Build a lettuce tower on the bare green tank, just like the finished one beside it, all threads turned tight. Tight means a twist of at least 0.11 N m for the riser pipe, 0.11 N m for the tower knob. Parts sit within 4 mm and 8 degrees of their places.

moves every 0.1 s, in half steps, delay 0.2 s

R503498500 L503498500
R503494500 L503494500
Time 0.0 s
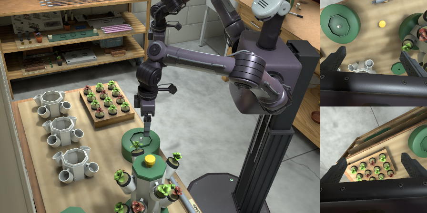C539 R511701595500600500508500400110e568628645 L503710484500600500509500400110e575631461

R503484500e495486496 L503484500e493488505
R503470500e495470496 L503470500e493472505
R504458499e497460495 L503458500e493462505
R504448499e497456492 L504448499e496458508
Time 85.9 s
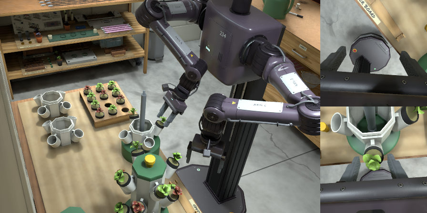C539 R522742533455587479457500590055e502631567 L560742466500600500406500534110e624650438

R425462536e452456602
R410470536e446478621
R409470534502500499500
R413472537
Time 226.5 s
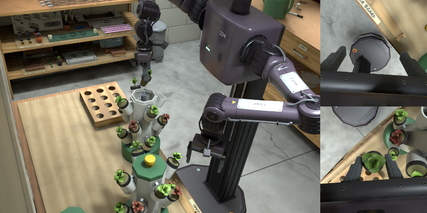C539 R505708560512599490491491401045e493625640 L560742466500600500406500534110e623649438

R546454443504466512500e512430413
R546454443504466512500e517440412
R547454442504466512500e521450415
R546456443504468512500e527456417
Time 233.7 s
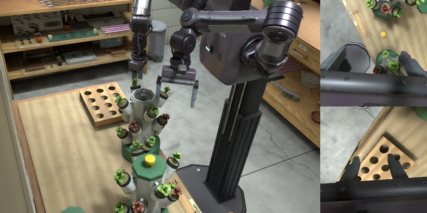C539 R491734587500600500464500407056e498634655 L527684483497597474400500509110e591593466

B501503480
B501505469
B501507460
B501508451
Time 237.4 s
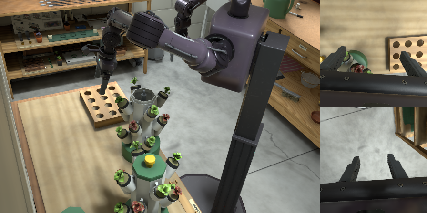C539 R541734644500600500405500469056e598634682 L451708531478597493471500596110e498618472

L478558410500474503500e504570453
L484556408498470504500e508560460
L489554408496468505500e514552464
L490552406495468506500e514542471
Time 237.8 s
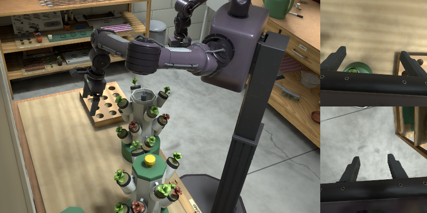C539 R541734644500600500405500469056e598634682 L444722512478597489456501590110e499633461

L492552405493466507500e511540478
L493550407490466507500e507534485
L495550406489466508500e506532488
L497546409487466509500e504530492
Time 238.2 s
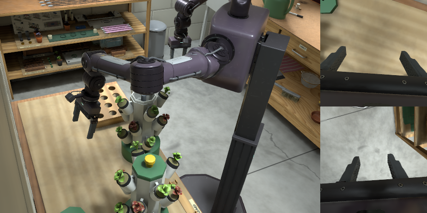C539 R541734644500600500405500469056e598634682 L441734491478595479434502575110e503642454

L503542410486466508500e496522501
L502540413483468507500e493518507
L503536417481470508500e488520511
L504536419481470508500e483520514
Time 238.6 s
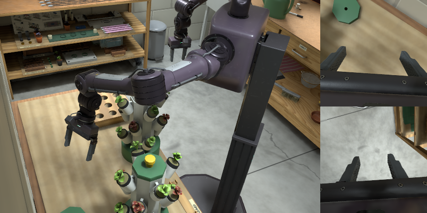C539 R541734644500600500405500469056e598634682 L440745470481591464417504555110e504647453

L504534419482468510500e485520520
L507534419480468509500e479524519
L508534418480470509500
L507536419481470508500
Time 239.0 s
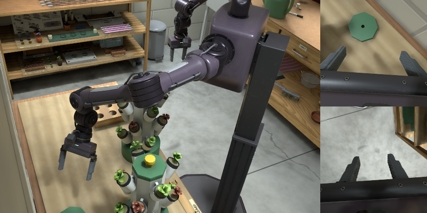C539 R541734644500600500405500469056e598634682 L441753451486584447406505533110e501652456

L506534422481470508500
L507530429483472507500
L506524442486478508500
L504512468492488506500
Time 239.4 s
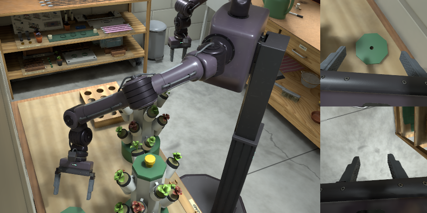C539 R541734644500600500405500469056e598634682 L442761434495574433400502510110e496660464

L505500489
hold
L504496502500500500500
hold
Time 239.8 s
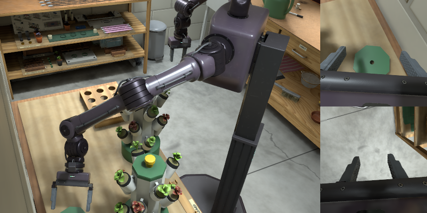C539 R541734644500600500405500469056e598634682 L442764427499571429400500502110e495662465

L501502502
L501522502
L501544502
L501552502
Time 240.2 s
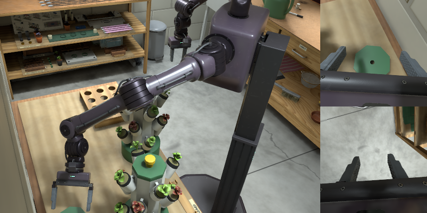C539 R541734644500600500405500469056e598634682 L442765427499571429400500501110e494664467

L502548503500502500500
L504536502
L503526500
L503522500
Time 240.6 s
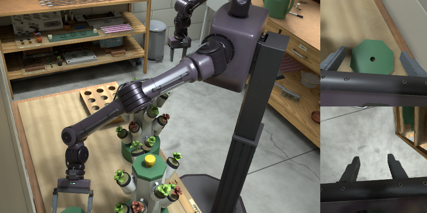C539 R541734644500600500405500469056e598634682 L442776428499571429400500502110e493673474

L503520500
L503510500
hold
hold
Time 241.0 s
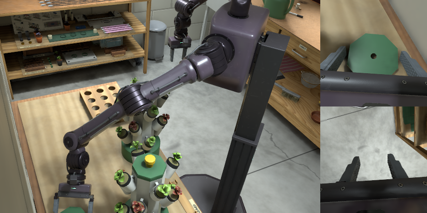C539 R541734644500600500405500469056e598634682 L442782427498571429400500502110e493677477

L503496500500500500492
hold
hold
L503496500500500500492
hold
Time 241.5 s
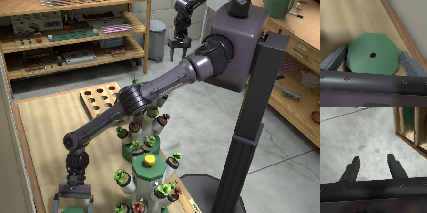C539 R541734644500600500405500469056e598634682 L442782427498571429400500502102e493677477

L503498500500500500492
hold
hold
hold
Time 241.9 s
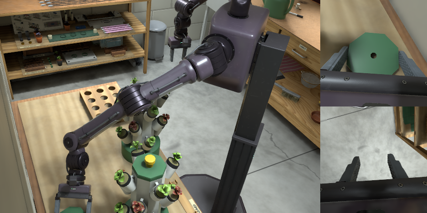C539 R541734644500600500405500469056e598634682 L442782427499571429400500502099e493678477

hold
L503464505
L504430512503502500500
L499420537509506499500
L497430568514510495500
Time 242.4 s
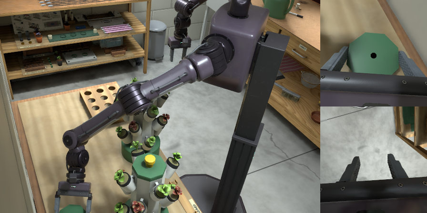C539 R541734644500600500405500469056e598634682 L441775429498571430400500503099e493670471

L494442589519514492500
L493454601521516492500
L493460605523518494500
L493462605523518494500e493474505
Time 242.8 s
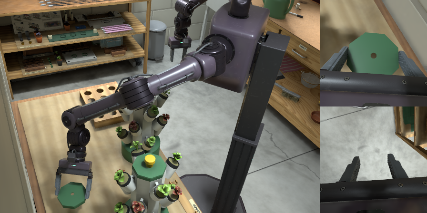C539 R541734644500600500405500469056e598634682 L440762447495580441401503514099e495659464

L495460604521516492500
L493460605521516492500
L493460605523518494500
L493460605523518494500
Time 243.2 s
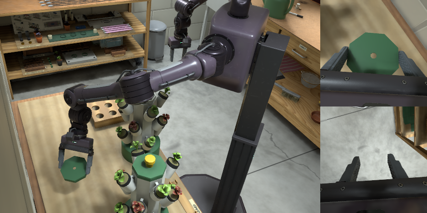C539 R541734644500600500405500469056e598634682 L438754470492590456404505528099e495653464

L495460604523516491500
L496460606524516493500e481484528
Re494496499 L498456604523518494500e482472530
L501452602521520495500e483470532
